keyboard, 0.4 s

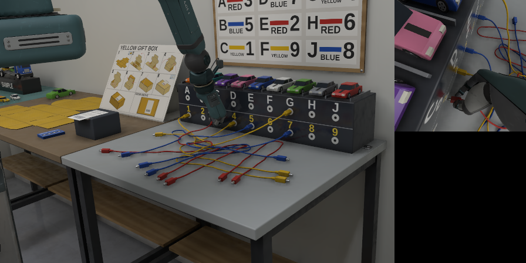R 29 370 1374, -13 68 73, 46 69 -56, 0, tips 12 39 124, 17 59 126, 7 45 63. Base. Camera 407, -2 28 96, 100 7 0

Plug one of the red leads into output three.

> d2 r1 w3 k1 e2 j2 thumb 1 0 0
